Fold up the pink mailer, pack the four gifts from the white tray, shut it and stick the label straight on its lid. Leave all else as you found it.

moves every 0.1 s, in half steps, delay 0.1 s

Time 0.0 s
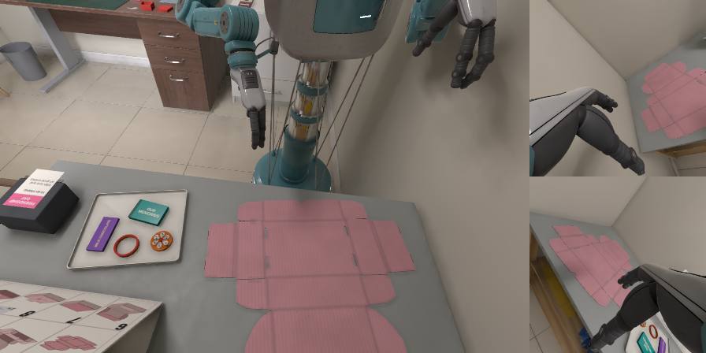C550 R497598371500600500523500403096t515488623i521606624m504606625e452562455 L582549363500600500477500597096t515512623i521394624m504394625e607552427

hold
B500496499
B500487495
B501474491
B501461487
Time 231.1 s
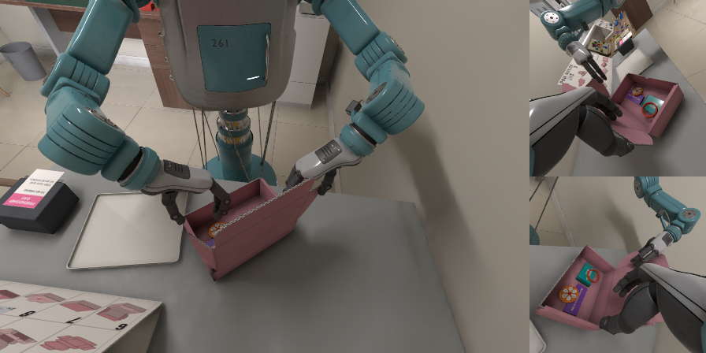C550 R472601310507598481594500534052t515513624i521580626m504580626e408570364 L528603326503600493595499531048t514484624i521422625m504420625e572565400

R501502459487484496500 Lt501501500
R525508452
R542510460 Li500499500
R545508477
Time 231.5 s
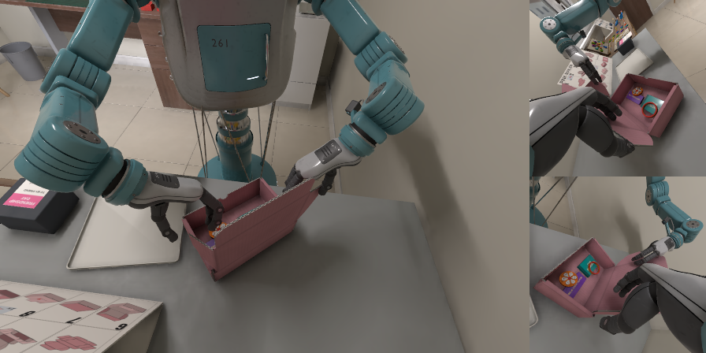C550 R472602302512596474590501545052t515513624i521580626m504580626e413566361 L527603326503600493595499532050t514485624i521421625m504420625e572565400

R530504490499500501500 L500500500
R513502496 Lt501501500
hold
hold
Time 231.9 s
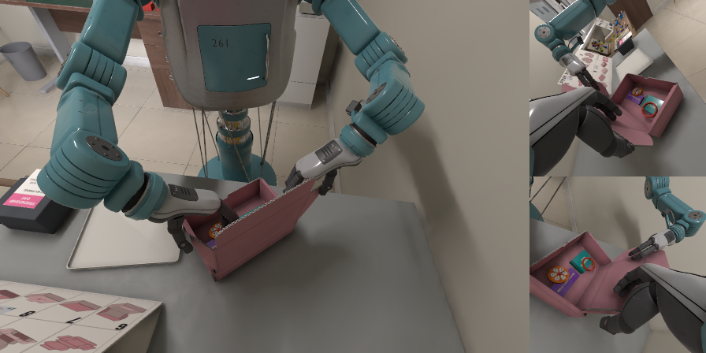C550 R479603299512596473589502545052t515513624i521580626m504580626e421562360 L528603326503600493595499532050t514486624i521420625m504420625e572565400

R503500497500496500500t500503500i500498500m500498500
R504500493500494500500t500506500i500495500m500495500
R507498493500492500500i500495500m500495500
R506498494500492500500t500505500i500494500m500495500
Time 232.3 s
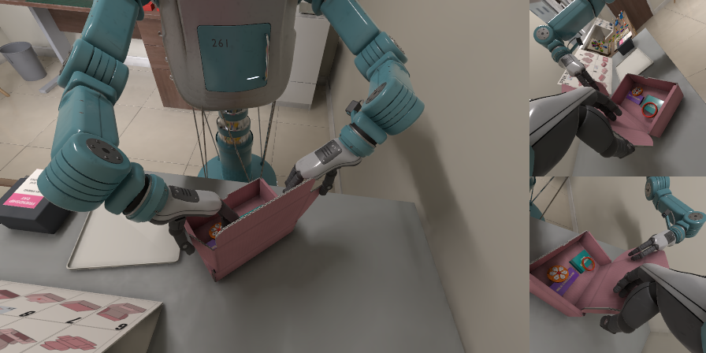C550 R479603298512596474588502547047t515516624i521578626m504578626e424561359 L528603326503600493595499532051t514486624i521420625m504420625e572565400

Rt500504500i500494500m500495500 Lm500499500
Rt500504500i500494500m500495500
Rt500504500i500494500m500495500
Rt500504500i500494500m500495500
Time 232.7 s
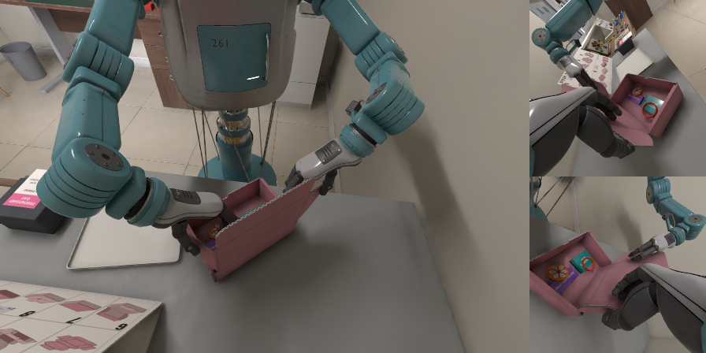C550 R480602297513596474587501550035t516521624i521570626m504572625e427558359 L528603326503600493595499532051t514486624i521420625m504420625e572565400

Rt500504500i500494500m500495500
Rt499505500i500494500m500495500
Rt500502500i500494500m500495500
Rt500499500i500493500m500495500
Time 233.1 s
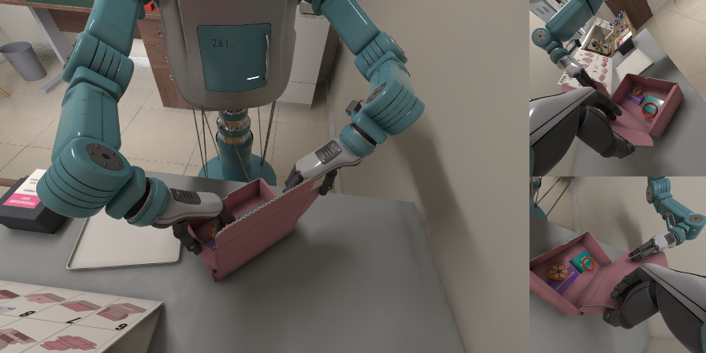C550 R480603297513596474587502550024t515525625i521563626m504566626e427558359 L528603326503600493595499532051t514486624i521420625m504420625e572565400

Ri500493500m500494500
Ri500493500m500494500
Ri500493500m500494500
Rm500494500
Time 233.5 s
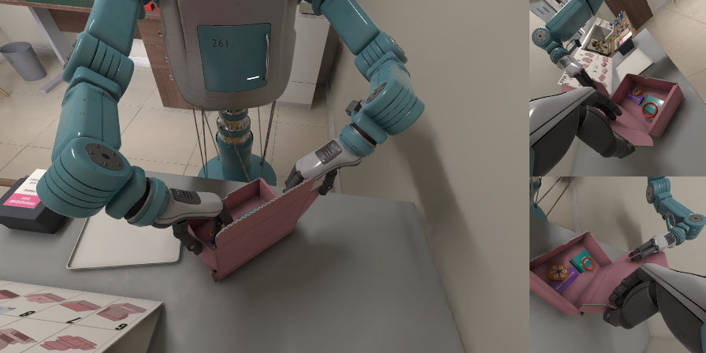C550 R480602297513596474587502550017t515524625i521555626m505559626e427558359 L528603326503600493595499532051t514486624i521420625m504420625e572565400

Rm500494500
Rt500505499i500497499m500499499
Rt501514497i499493497m500497498
Rt500503500i500501500m500498500
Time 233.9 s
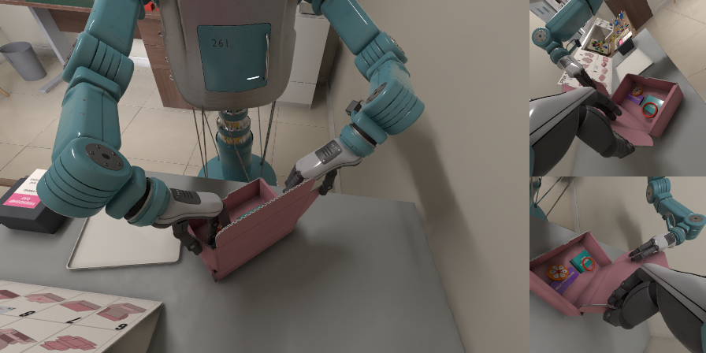C550 R480603297513596474587502550011t515525625i521550625m505552626e427558359 L528603326503600493595499532051t514486624i521420625m504420625e572565400

Rt500510498i500495498m500496499
Rt501515495i499491496m500495497
Rt502522492i498486493m500493496
Ri498488494
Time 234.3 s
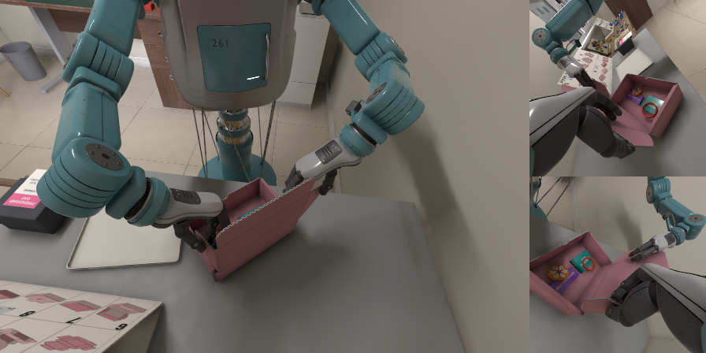C550 R480603297513596474587502550000t515533623i521546624m504550624e427558359 L528603326503600493595499532052t514487624i521420625m504420625e572565400

Rt502520493i498487494m500492497
hold
hold
R497500509500506500500
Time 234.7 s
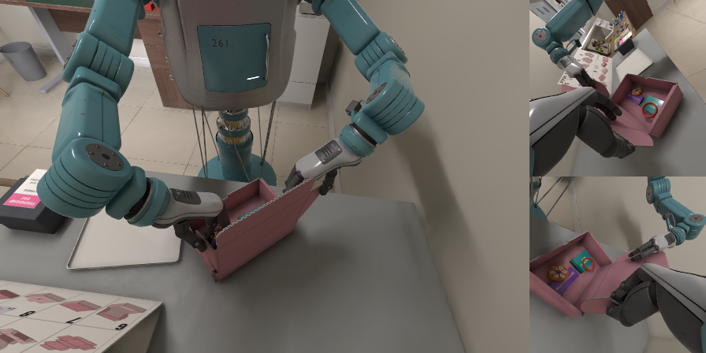C550 R480603297513596474587501550000t515533623i522545624m503549625e427558359 L528603326503600493595499532052t514487624i521420625m504419625e572565400

R497500520500516500500
R495500528501520501500
R496500533501522499500
R497500531501522499500t503524491i497486493m502493496
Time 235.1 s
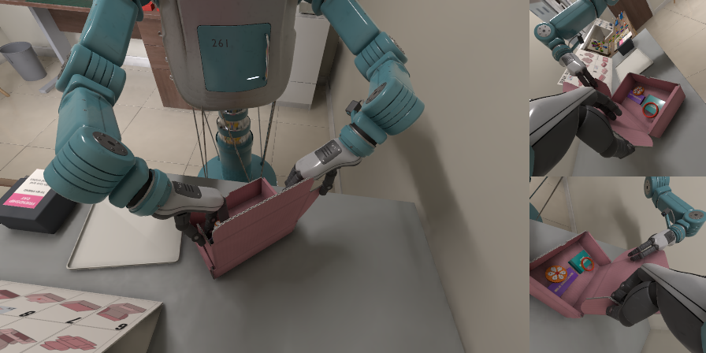C550 R479602301510596473591502542000t515533623i522545624m503548624e419565360 L527603326503600493595499531052t514487624i521420625m505419625e572565400

R499500533500520500500
R499500533500520500500i497485492
R500500534501520499500m500495497e461520517
R500500534501520499500
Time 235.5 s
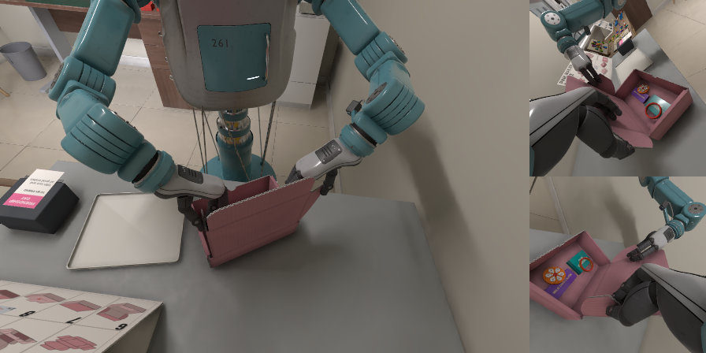C550 R478602307506596472596502527000t515533623i521545624m505547624e410572364 L528603326503600493595499531052t513487624i521420625m505420625e572565400

R502500535501520499500
R502500524500514500500
Lm499499501
hold
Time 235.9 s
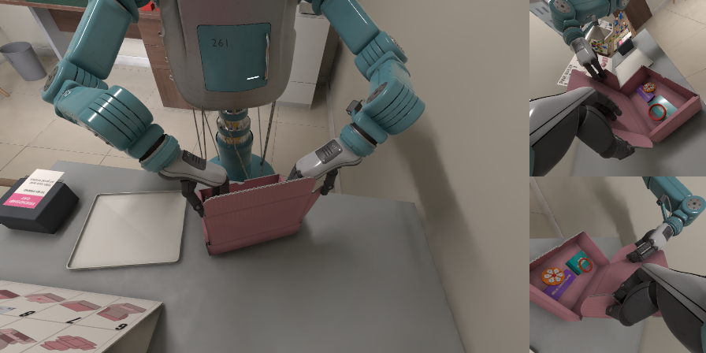C550 R478602314503596471599501513000t516533623i521545624m504546624e403575367 L528603326503600493595499531052t513488624i521420625m505421625e572565400

R501502501
hold
hold
Rm501497498 L496500499500496500500t503496500i500503500m499502500
L490500499503492500500t503490500i500507500m499504500
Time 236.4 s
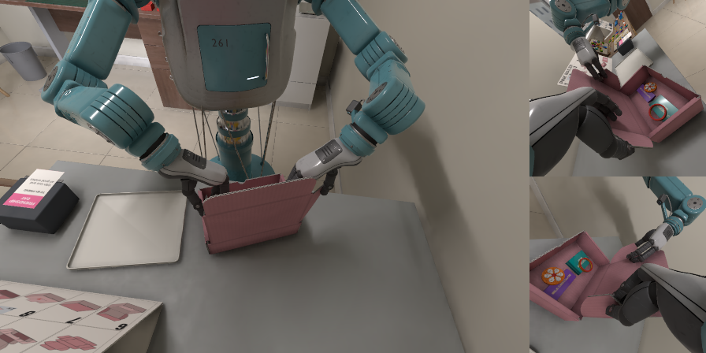C550 R478602314503596471599501513000t516533623i521545624m504546624e403575367 L528602326503600493595499531052t513488624i521420625m505421625e572565400

L487500499503490500500t503481498i500512499m499506499
L489500500503492500500t504472495i499516497m499508498
L489498500503492500500t504473493i499514496m500507498
L489498500503492503500t503476493i500513496m500509498
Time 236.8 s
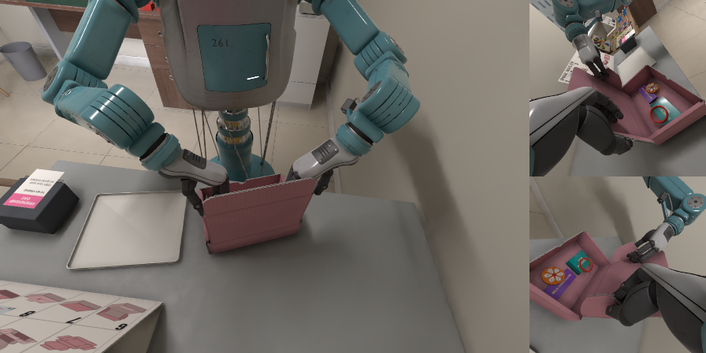C550 R478603314502596471599501513000t516533623i521545624m505546623e403575367 L526602326504600495593498536031t514476624i521432624m505427624e572565399

Rt502524490i498484491m499498499 L489498500501494501500t502482494i500509498m500508499
R503500500 Lt501486496i500506499m500507499
Lt501489497i500505500m500506500
Lt501489497i500507499m500505500
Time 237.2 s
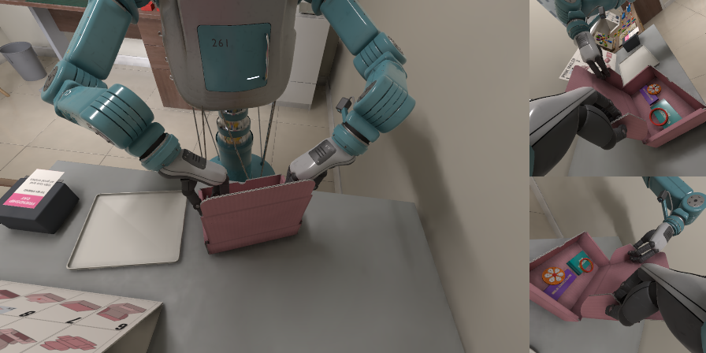C550 R478602314502596471599501513000t516533623i521546624m504546623e403575367 L525603326503600497592498540002t516459619i521444621m505438622e572565399

Lt501488496i500509498m500505500
Lt502487495i499511496m500505499
Rt501523491i498482491 Lt501492498i499508498m500504500
hold
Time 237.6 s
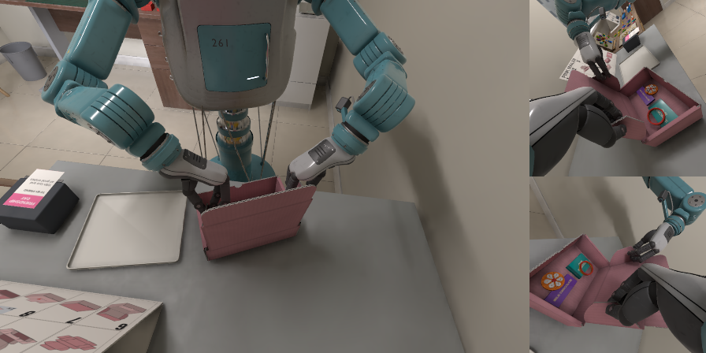C550 R478602314503596471599501513000t517534623i520547624m504546623e403575367 L525602326503600497592498540000t516458621i521445623m505442623e572565399

Lt502490497
Lt503486495i500509497m500503499
Lt503484493i500510496m500504499
Lt504482491i500512494m500505498
Li499512494
Lt504480491i498514494m500507498
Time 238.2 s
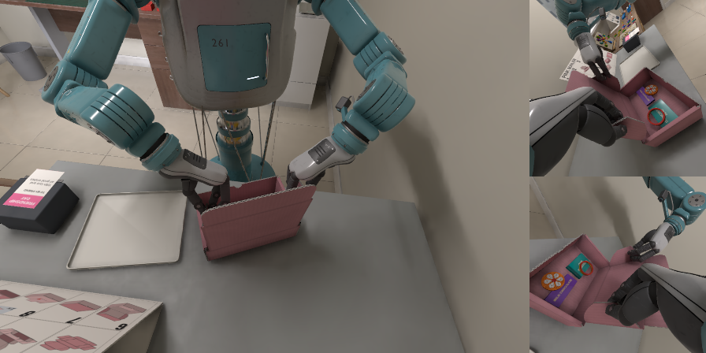C550 R478602314503596471599501513000t517534623i521546624m504546624e403575367 L524602326503600497592498539000t516458622i522447623m504443624e572565399

Lm500506498
Rt500523490i498482490m501498499
hold
hold
L501502499
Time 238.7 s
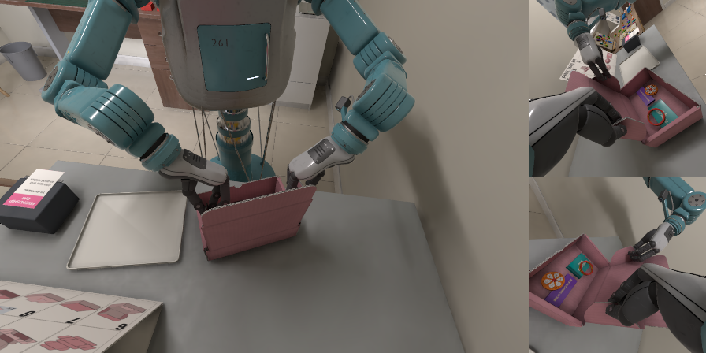C550 R478602314503596471599501513000t516534623i520546624m505547624e403575367 L524602326503600497592498539000t515458622i518447624m504444624e572565399

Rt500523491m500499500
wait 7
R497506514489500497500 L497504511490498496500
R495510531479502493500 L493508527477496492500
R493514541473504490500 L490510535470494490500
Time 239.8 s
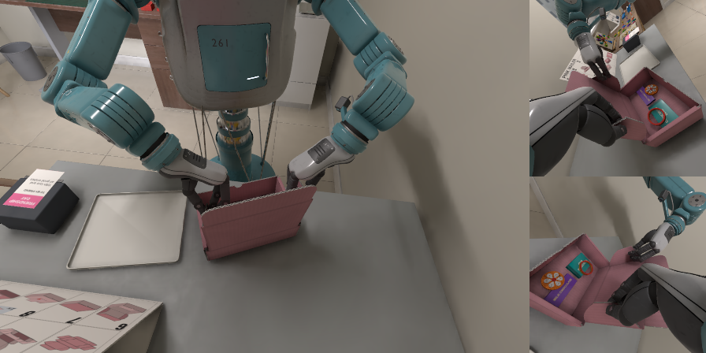C550 R478603314503595468599501513000t516534623i520546624m505547624e402576368 L524602326504600494592498540000t515458622i518447624m504444624e573566400

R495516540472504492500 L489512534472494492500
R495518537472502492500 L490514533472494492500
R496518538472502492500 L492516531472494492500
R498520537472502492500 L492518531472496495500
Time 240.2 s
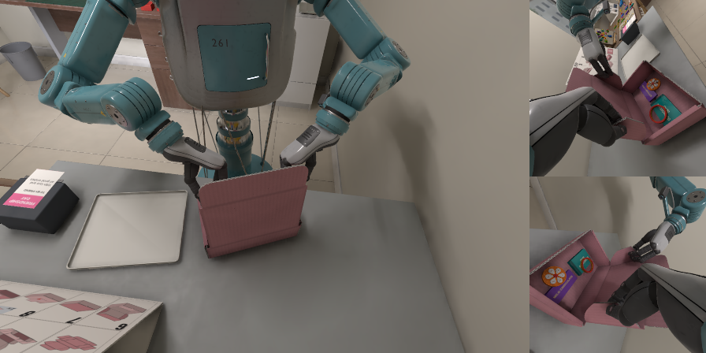C550 R477605322508586450599497511000t516534623i520546624m505547624e391583377 L522604333512596474590501544000t515458622i518447624m504444624e581572409

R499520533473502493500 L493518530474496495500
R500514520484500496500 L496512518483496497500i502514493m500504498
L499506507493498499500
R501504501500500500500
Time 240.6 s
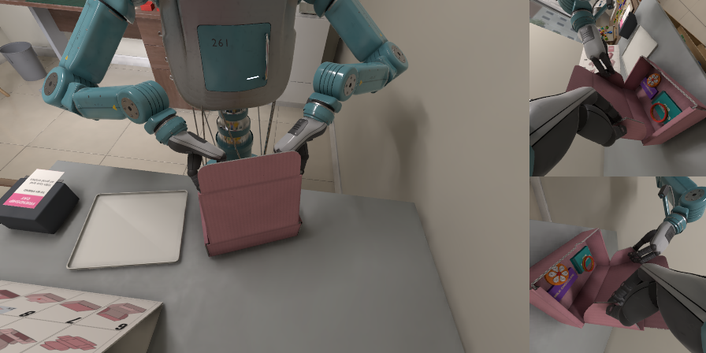C550 R476608328511575435599494510000t516534623i520546624m505547624e385588386 L521606338516589458589505546000t515459622i519447624m504444624e585577417

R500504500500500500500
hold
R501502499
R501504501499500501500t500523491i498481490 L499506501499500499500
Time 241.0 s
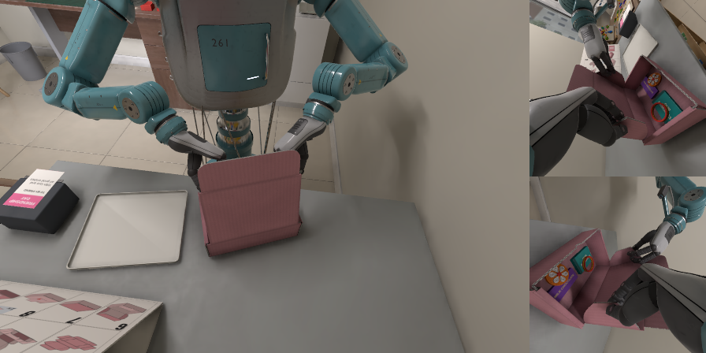C550 R476608328512575435599493510000t516534623i520546624m505547624e385589386 L521606338517589457588506546000t516459622i523448623m504444624e585577417

R500512511489500497500 L497512511487500496500
R497522523476500493500 L493520524476502493500t505479490i497513494m500504499
R496530530469502492500 L492526528469502492500
R499532530469502492500 L490528527469502492500
